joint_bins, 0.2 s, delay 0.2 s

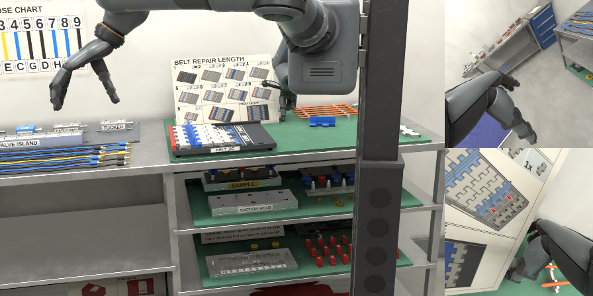R joints 14 106 -82 83 -123 27 -56, 199 -728 25, 4 -1 -100, -10 -99 1, 45, tips 16 3 123, 27 86 125, 6 44 71, -13 40 63. L joints 64 107 -61 105 -98 61 -135, 542 405 351, 0 0 -100, -92 -39 0, 96, tips 17 13 122, 29 -106 123, 6 -107 125, -18 -107 121. Torso joints 768. Base. Camera 39 1457 598, 18 -93 -31, -98 -18 -3

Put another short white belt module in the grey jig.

128 130 128 129 128 127 128 79 128 128 128 128 128 128 128 128 127 128 128 127 128 128 128 128 128 128 128 255 128 128 128 128 128 128 128 128 128 128 128 128 128 128 128 128
